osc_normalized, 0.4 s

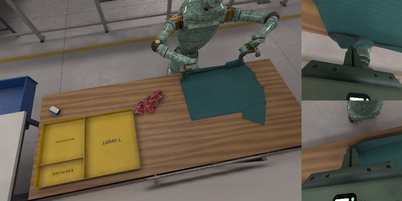R 493 -228 68, -30 1 -95, 0 100 1, 4. L 488 245 152, -12 -1 -99, 0 -100 1, 3. Base. Camera 1200 -618 1137, -42 5 -91, 18 98 -3

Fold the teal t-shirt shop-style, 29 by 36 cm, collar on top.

[0.114, -0.007, -0.030, 0.010, 0.150, -0.007, 1.00, 0.300, 0.006, -0.084, 0.001, 0.043, 0.007, 1.00, 0.000, 0.000, 0.000]
